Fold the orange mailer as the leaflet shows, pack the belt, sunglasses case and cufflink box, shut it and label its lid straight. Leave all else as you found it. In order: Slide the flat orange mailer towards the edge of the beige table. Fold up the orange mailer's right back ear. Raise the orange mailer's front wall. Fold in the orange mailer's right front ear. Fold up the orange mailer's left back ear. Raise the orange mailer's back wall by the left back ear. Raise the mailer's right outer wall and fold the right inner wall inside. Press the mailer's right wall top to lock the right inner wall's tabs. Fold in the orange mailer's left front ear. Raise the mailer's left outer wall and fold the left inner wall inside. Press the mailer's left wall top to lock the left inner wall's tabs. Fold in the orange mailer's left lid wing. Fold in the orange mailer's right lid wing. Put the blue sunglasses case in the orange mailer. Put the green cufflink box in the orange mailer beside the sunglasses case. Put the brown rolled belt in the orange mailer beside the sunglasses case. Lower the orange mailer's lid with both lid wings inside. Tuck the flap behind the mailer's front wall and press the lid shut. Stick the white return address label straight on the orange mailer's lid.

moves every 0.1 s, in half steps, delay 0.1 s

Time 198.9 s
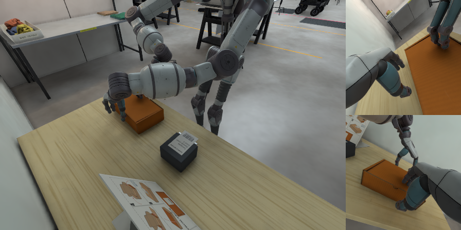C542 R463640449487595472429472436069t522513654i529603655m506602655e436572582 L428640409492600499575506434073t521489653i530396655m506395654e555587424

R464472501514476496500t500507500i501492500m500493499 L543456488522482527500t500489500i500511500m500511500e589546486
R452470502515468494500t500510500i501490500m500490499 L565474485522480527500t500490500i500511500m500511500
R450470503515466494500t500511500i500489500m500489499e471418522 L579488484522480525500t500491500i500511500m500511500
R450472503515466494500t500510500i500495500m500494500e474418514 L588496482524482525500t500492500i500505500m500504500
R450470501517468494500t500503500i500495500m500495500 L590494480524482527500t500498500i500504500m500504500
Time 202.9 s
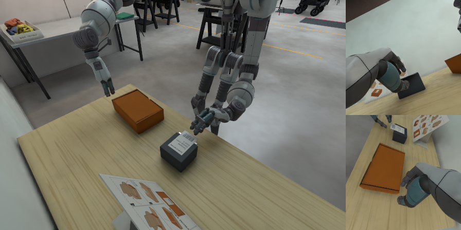C542 R416623440493597525541525412037t522529654i530587655m506587655e429532553 L525641377425544450529589534032t522468653i530416654m506416654e628640510

L479504477t500499500i500502500m500502500
Lt500497501i500503501m500505500
L498498498t500498501i500502501m500505500
Lt499500500i501500500m500501500
Lt500494498i500505498m500503499
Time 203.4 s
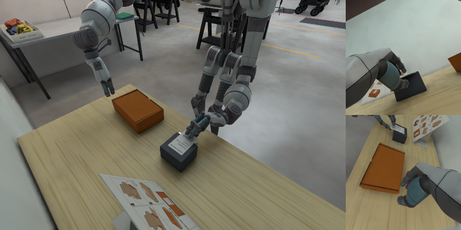C542 R416623440493597525541525412037t522529654i530587655m506587655e429532553 L520641372426544449529589535024t522464653i530420655m506420655e623640505

Lt500498500i500502500m500502500
Lt500497500i500504500m500505500
Lt500498501i500502501
L500500500t500497500i500504500m500505500
Lt500496500i500505500m500505500
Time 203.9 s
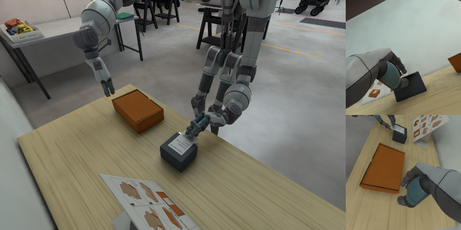C542 R415623440493597525541525412037t522529654i530587655m506587655e429532553 L520641372426544449529589535016t522461653i530424654m506425654e623640505

Lt500496500i500505500m500505500
Lt500496500i500505500m500505500
Lt500496500i500505500m500501500
Lt500496500i500505500
Lt500498500i500505500
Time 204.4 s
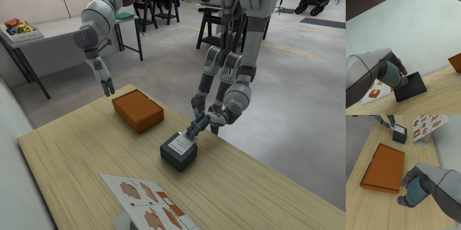C542 R416623440493597525541525412037t522529654i530587655m506587655e429532553 L520641372426544449529589535004t522455653i530431655m506430655e623640505

Lt500495498i500503498m500504498
Lt501489496i500506497m500506498
Lt501484494i499509495m500507497
Lt501486495
Lm501507497
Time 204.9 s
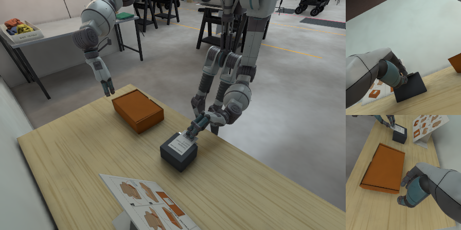C542 R415623440493597525541525412037t522529654i530587655m506587655e429532553 L520641372426544449529589534000t522452652i530433654m505430655e622640505

Lm501508497
Lt501489496
hold
hold
L504496501e525498493
L507486507e535498491
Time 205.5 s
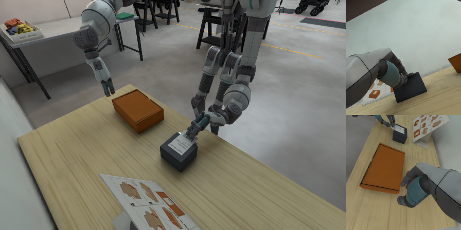C542 R416624440494597525541525412037t522529654i530587655m506587655e429532553 L520641372426543449529590534000t522451652i529434654m506431655e622640506

L514470514e546496496
L521452523502502500500e564492496
L516426530502506500500
L505414536500510498500
L480428545500514498500
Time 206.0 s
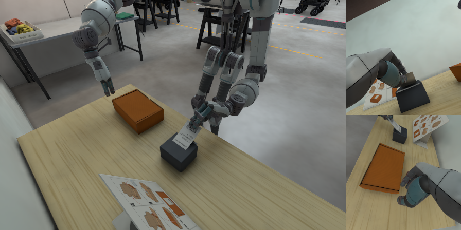C542 R415623440493597525541525412037t522529654i530587655m506587655e429532553 L523627378425545451530589534000t522450651i529434654m506433654e638638502

L452452551502518500500e578468419
L430472554502522500500e540476420
R498502500 L417484557500524500500e508484426
L411490560502526500500e492486428
L413490558502526498500e486486423
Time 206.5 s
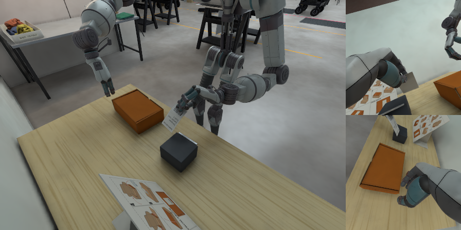C542 R416624440493597525541526412037t522529654i530587655m506587655e429532553 L507618393418546466537588529000t522450651i529434654m506433654e656630480

L415490556502524498500e479484420
L415496558502520500500e470486427
L414498564503504506500
L417506574504486512500e429538546
L418514580504476514500e412556596
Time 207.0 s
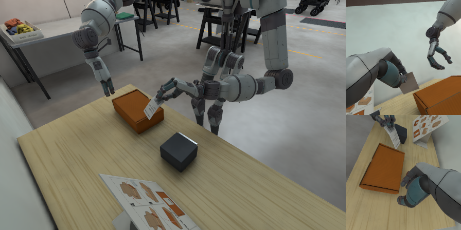C542 R415623440493597525541526412037t522529654i530587655m506587655e429532553 L484617410414545477539588526000t522450651i529434654m506433654e650627462

L418512582504474516500e405550603
L417506578504474516500e403538594
L419514577504474516500e410524564
L419514573504474516500e414512522
L422512569504476514500e418502489
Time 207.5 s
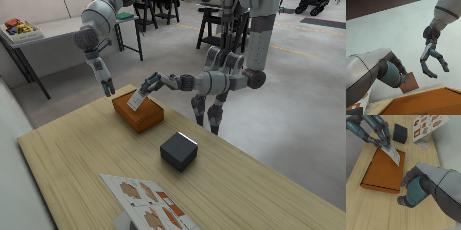C542 R416624440494597525541525412037t522529654i530587655m506587655e429532553 L462620430416534458518591537000t522450651i529434654m506433654e626639485

L453534545503484508500e450496470
L486548518e486496470
L506546503e508496481
L511532505e511498494
L511524507e512500500
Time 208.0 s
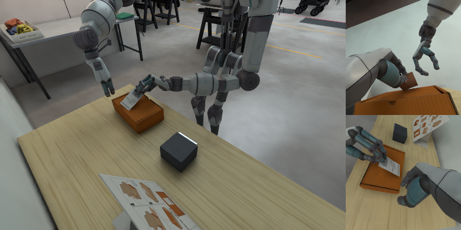C542 R416624440493597525541525412037t522529654i530587655m506587655e429532553 L454629438418530450509591540000t522450651i529434654m506433654e615638480

L509522507e510500501
L503512504e504500499
hold
hold
L502502500
